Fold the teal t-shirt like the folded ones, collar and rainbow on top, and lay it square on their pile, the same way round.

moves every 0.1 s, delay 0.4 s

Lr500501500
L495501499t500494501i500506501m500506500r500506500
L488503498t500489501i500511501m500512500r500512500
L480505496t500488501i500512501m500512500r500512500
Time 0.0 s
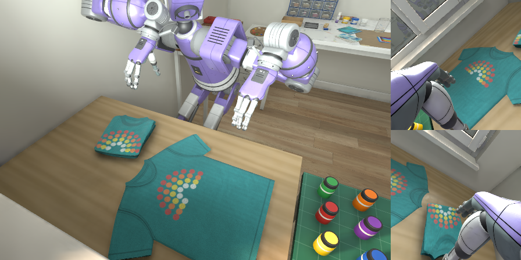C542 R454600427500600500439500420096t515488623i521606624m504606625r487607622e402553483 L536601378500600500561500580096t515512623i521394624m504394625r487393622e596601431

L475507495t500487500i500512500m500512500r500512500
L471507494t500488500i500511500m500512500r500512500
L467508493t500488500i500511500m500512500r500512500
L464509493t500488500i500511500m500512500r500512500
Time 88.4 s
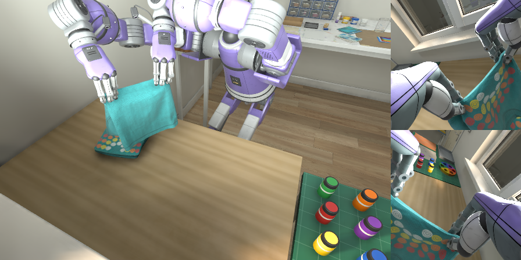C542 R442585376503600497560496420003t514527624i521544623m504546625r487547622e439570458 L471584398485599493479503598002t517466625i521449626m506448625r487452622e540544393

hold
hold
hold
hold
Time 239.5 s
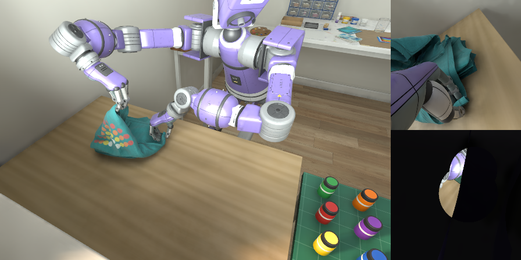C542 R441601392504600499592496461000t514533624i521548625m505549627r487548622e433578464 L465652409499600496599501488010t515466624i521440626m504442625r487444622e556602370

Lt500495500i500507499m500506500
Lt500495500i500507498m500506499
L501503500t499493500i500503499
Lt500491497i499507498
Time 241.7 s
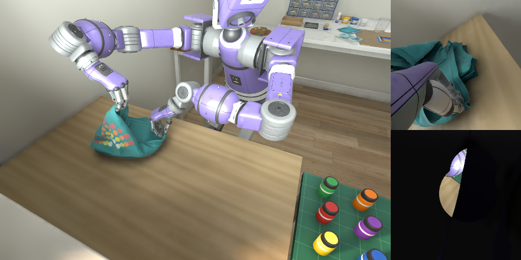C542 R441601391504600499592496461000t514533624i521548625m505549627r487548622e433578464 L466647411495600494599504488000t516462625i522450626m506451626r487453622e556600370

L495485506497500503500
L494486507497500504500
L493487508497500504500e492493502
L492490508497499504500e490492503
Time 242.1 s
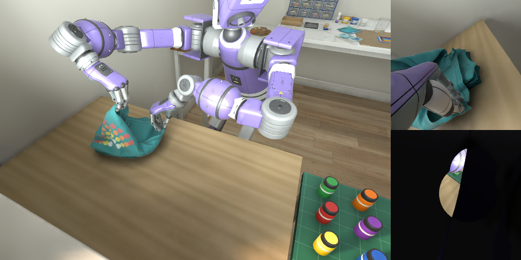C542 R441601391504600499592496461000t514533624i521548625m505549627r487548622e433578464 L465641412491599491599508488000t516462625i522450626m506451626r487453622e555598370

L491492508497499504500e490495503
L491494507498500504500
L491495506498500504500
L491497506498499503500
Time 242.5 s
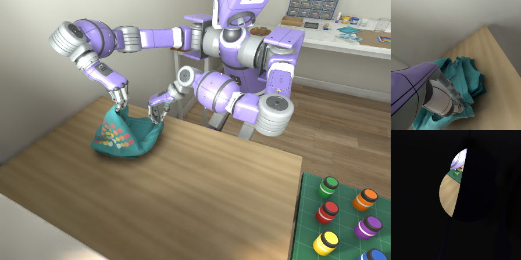C542 R441601391504600499592496461000t514533624i521548625m505549627r487548622e433578464 L463635415486598487598513487000t516462625i522450626m506451626r487453622e552596371

L490498505498499503500
L490498504498500503500
L491499504498500504500
L492499503498499503500
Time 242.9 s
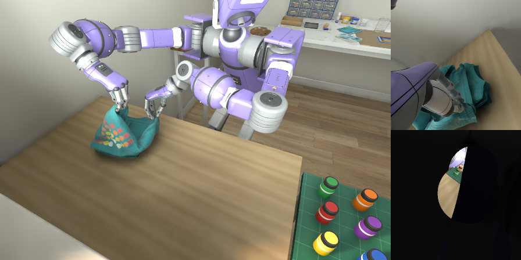C542 R441601391504600499592496461000t514533624i521548625m505549627r487548622e433578464 L458632418480597484598518488000t516462625i522450626m506451626r487453622e548595372

L493500502499499502500
L495500501499500502500
hold
hold
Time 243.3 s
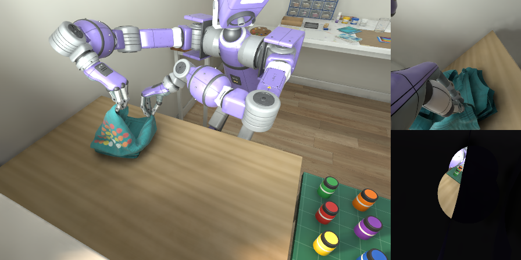C542 R441601391504600499592496461000t514533624i521548625m505549627r487548622e433578464 L454631420475595480597523488000t516462625i522450626m506451626r487453622e543596374

hold
R500500499 L498499501
R500499499501500501500 L497498501500500501500
R501499498 L495498500499500502500
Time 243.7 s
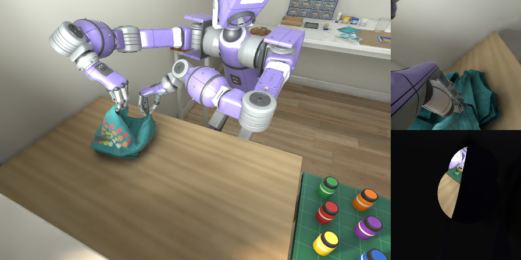C542 R441601391504600499592496461000t514533624i521548625m505549627r487548622e433578464 L452631420474594479596524488000t516462625i522450626m506451626r487453622e543596375

R501499497500501501500 L494498500499499502500
R501499497500501501500 L493498501499499502500
R500499497500500501500 L493498501499500503500
R501499496 L492499501499500503500
R501499496500500501500 L492500501499499503500
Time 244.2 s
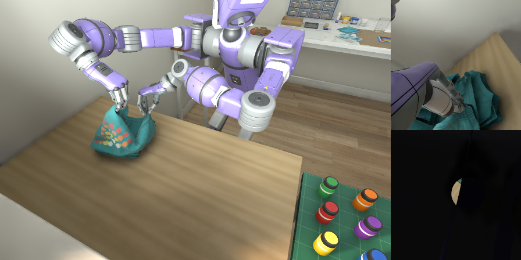C542 R441601391503600499592497461000t514533624i521548625m505549627r487548622e434577463 L450630420472593478596526488000t516462625i522450626m506451626r487453622e541597375

R501498496 L491501502499499503500
R501498496501500501500 L491502502499500503500
R501499495 L491503502499500504500
R501499495500500501500 L491504502499499504500e495504503
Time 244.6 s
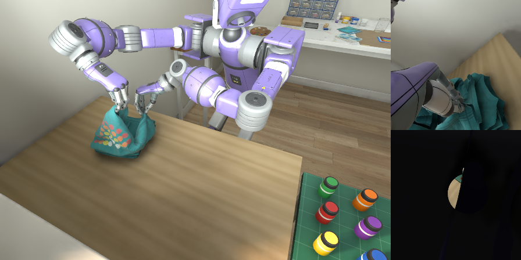C542 R441601389502600499592498461000t514533624i521548625m505549627r487548622e435577462 L447630420469592477595529488000t516462625i522450626m506451626r487453622e540597376

R501499495500500502500 L491505502499499504500
R500499496 L491504502499500504500
R501499496 L492504502500500503500
R501499495501500501500 L492505501500500503500
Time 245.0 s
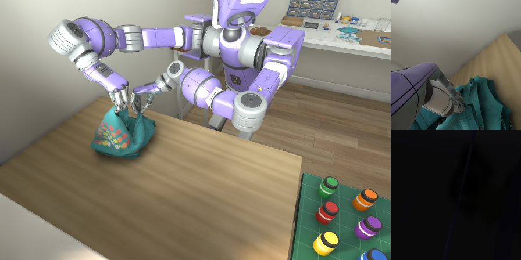C542 R441600388501600500592499461000t514533624i521548625m505549627r487548622e437575459 L443630421465590475594533489000t516462625i522450626m506451626r487453622e538600378

R501499495 L493506501500500503500
R501499496 L494506501500500503500
R501500497 L495505501499500503500
R500500497 L495505501499499502500
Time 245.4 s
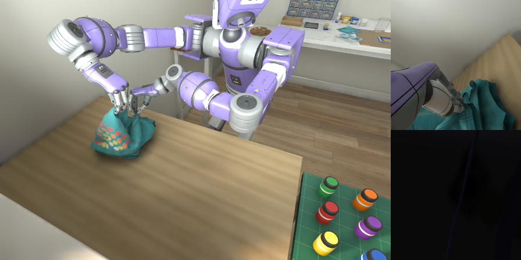C542 R442600386499600500592501461000t514533624i521548625m505549627r487548622e438575457 L439632422460588474592538489000t516462625i522450626m506451626r487453622e536602379

R500500497 L496504501500499502500
R500500497 L497503501
L498502500500500501500
hold
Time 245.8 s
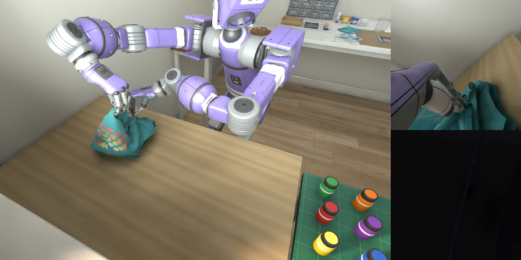C542 R442599384498600501592502461000t514533624i521548625m505549627r487548622e441574455 L436634422457586473590542489000t516462625i522450626m506451626r487453622e535605381

hold
hold
hold
hold
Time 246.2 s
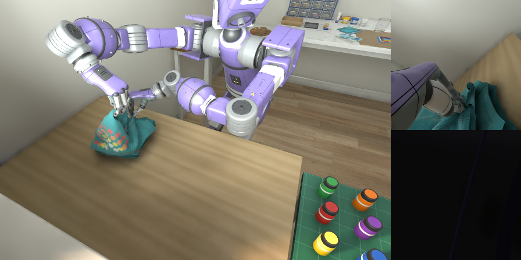C542 R442600383498600501592502461000t514533624i521548625m505549627r487548622e442573453 L434636422455585473589544489000t516462625i522450626m506451626r487453622e534607382

L499500500
L497500500501500501500
L496500500
L495501499501499501500
L494501499501499501500
L494501500501499502500
L494501500501499502500
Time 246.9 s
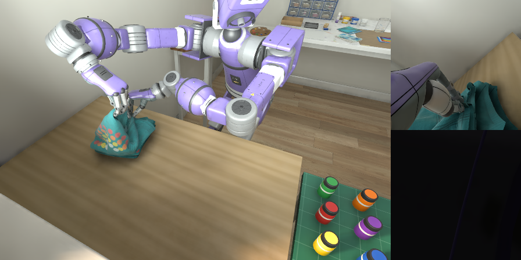C542 R442600383498600501592502461000t514533624i521548625m505549627r487548622e442573453 L434636422455585473589544490000t516462625i522450626m506451626r487453622e534608382

L493501500502499502500
L494502500
L495503500501499501500
L495503499501499502500
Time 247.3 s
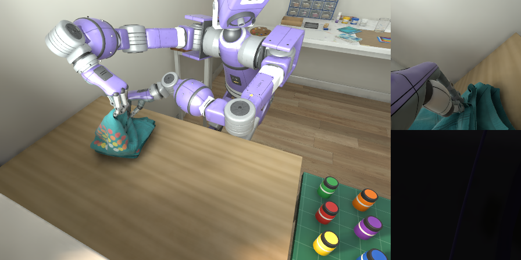C542 R442600383498600501592502461000t514533624i521548625m505549627r487548622e442573453 L432636422453585474588546491000t516462625i522450626m506451626r487453622e533609383

L495503500502499502500
L497503500
L498503500501500501500
hold
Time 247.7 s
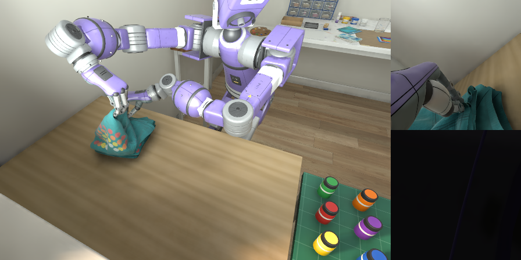C542 R442600383498600501592502461000t514533624i521548625m505549627r487548622e442573453 L429637422452584475587548494000t516462625i522450626m506451626r487453622e532611384

L499500500
hold
hold
hold
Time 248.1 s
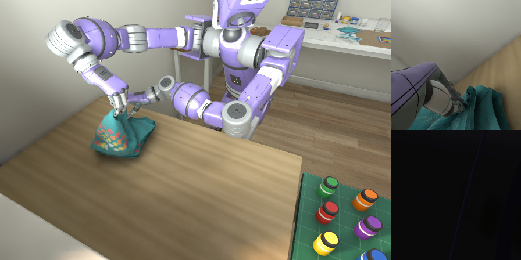C542 R442600383498600501592502461000t514533624i521548625m505549627r487548622e442573453 L427639422450584477586550495000t516462625i522450626m506451626r487453622e532613385

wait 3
L499500501t502472487i498515493m498507495r500496500
L499499501t500491495i499499498m498495498r500493500e498496501
L499499501t500506499i500488500m498490499r499481502
L498499501t501510500m500488500r500486501
R499500500 L498500502t501512501i502487500m500487501r500490500
L498499502t500507500i501494500m500493500
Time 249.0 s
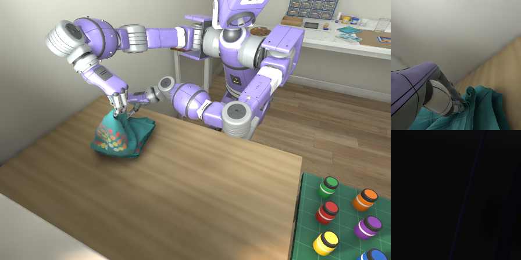C542 R442600383498600501592502461000t514533624i521548625m505549627r487548622e442573453 L427638422450584477586550495000t515461625i519449626m505451626r487451621e531612385

L499499501t500502500i500498500m500497500r500499499
L499499501
Lt500499500
hold
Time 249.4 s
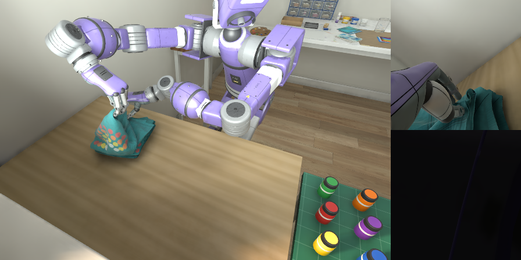C542 R442600383498600501592502461000t514533624i521548625m505549627r487548622e442573453 L426638423450584477586550495016t515469624i521438625m504438625r487436622e531612386

hold
hold
L501495503
L502490506
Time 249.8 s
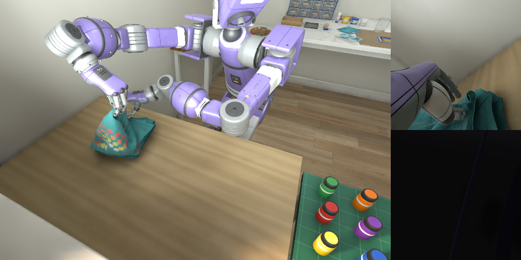C542 R442599383498600501592502461000t514533624i521548625m505549627r487548622e442573453 L426638423450584477586550495020t515471624i521436625m504435625r487435621e530612386

L502487508
L503486508500499499500
L505488508
L507490508
L510491507501500499500e500492497
L513491506502499498500
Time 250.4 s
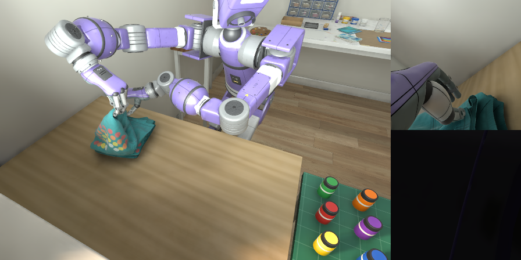C542 R442599383498600501592502461000t514533624i521548625m505549627r487548622e442573453 L426633426450584477586550495020t515471624i521436625m504435625r487435621e529609386

L516491504502499496500
L519492502503499495500
L522492500503498494500
L524493499503498494500
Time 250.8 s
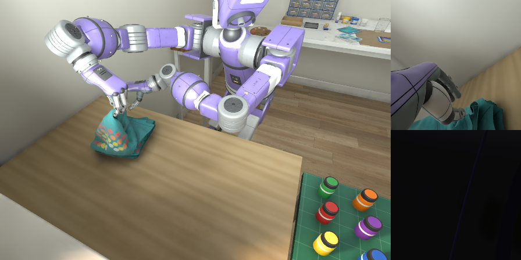C542 R442600383498600501592502461000t514533624i521548625m505549627r487548622e442573453 L430629429452585477587549497020t515471624i521436625m504435625r487435621e529607386

L524493497503498493500
L524494496503497493500e509490491
L523495495503497494500e510491491
L522495495503498495500
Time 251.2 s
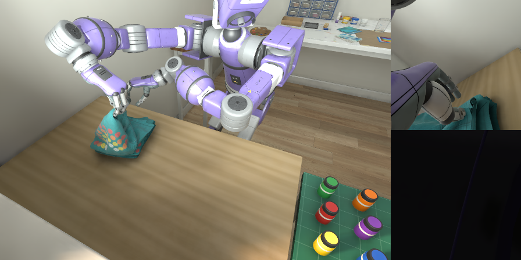C542 R442599383498600501592502461000t514533624i521548625m505549627r487548622e442573453 L439625430459589479591542501020t515471624i521436625m504435625r487435621e531604383

L521495494503498495500
L521495494503497495500
L521495494503496495500
L522496493503496496500
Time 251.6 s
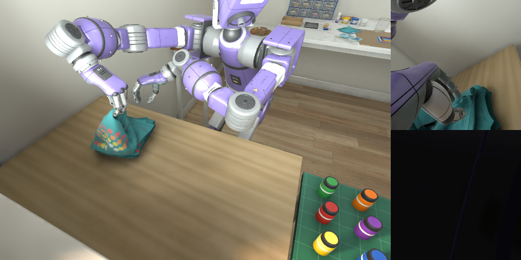C542 R442599383498600501592502461000t514533624i521548625m505549627r487548622e442573453 L450623428468593483594534506020t515471624i521436625m504435625r487435621e536601379

L521496492504497496500
L521496492503497496500e513494493
L521496492503496496500e513493493
L521497491503495496500
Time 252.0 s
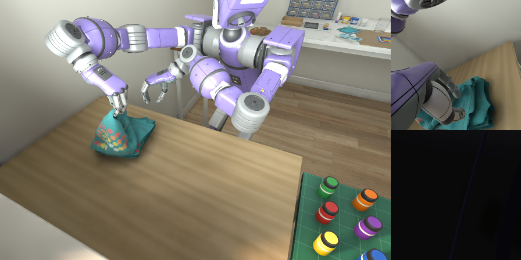C542 R442599383498600501592502461000t514533624i521548625m505549627r487548622e442573453 L459621426474595485595528511020t515471624i521436625m504435625r487435621e539600377

L519497490503496496500
L519498490503496497500
L518498491503496497500
L517499491503496497500
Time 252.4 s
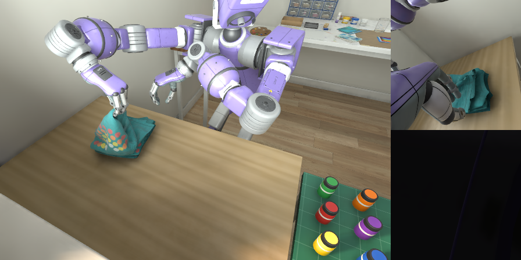C542 R442599383498600501592502461000t514533624i521548625m505549627r487548622e442573453 L468620423480597489596522517020t515471624i521436625m504435625r487435621e545598374

L516498490502496497500
L515499490502497498500
L513499491502497498500
L511500492502497498500
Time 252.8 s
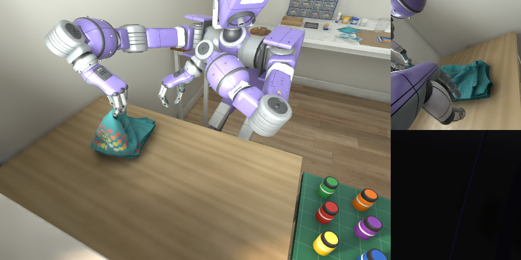C542 R442599383498600501592502461000t514533624i521548625m505549627r487548622e442573453 L477619419485599493596516524020t515471624i521436625m504435625r487435621e552598371

L510500493501497498500
L509500494501498499500e511496497
L505500496
hold
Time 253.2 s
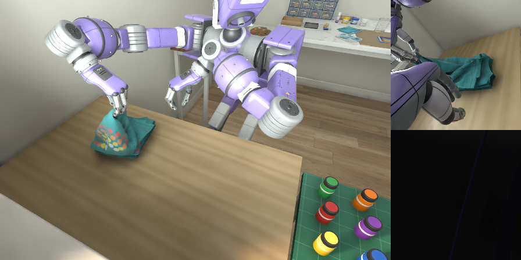C542 R442599383498600501592502461000t514533624i521548625m505549627r487548622e442573453 L484618415489599496595512530020t515471624i521436625m504435625r487435621e560598369

hold
hold
R503500503500500501500
R505500506
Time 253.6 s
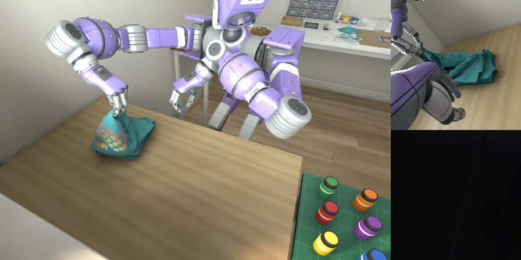C542 R442599383498600501592502461000t514533624i521548625m505549627r487548622e442573453 L487618413490599497594510533020t515471624i521436625m504435625r487435621e563597368

R506499508
R508499509500500501500e490499515
R509500510
R509500512501500501500
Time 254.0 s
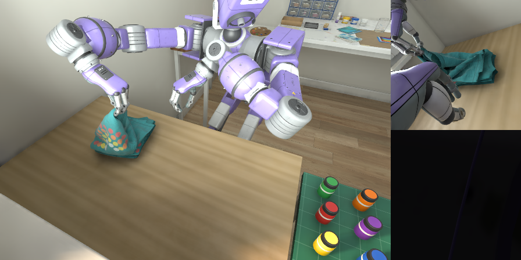C542 R443599384497600501592503461000t514533624i521548625m505549627r487548622e441574454 L487618413490599497594510533020t515471624i521436625m504435625r487435621e563597368

R510500513
R510500513501500501500
R509501514
R509502516500500501500
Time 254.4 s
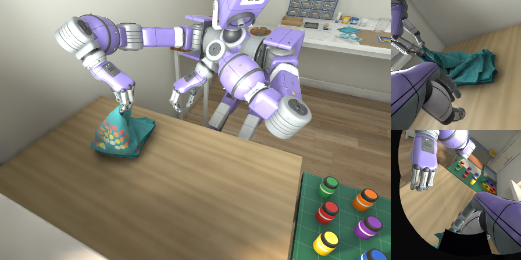C542 R446599388496600501592504461000t514533624i521548625m505549627r487548622e437574460 L487618413490599497594510533020t515471624i521436625m504435625r487435621e563597368

R507505517500500501500
R505507519501500501500
R504508520
R503508520501500501500
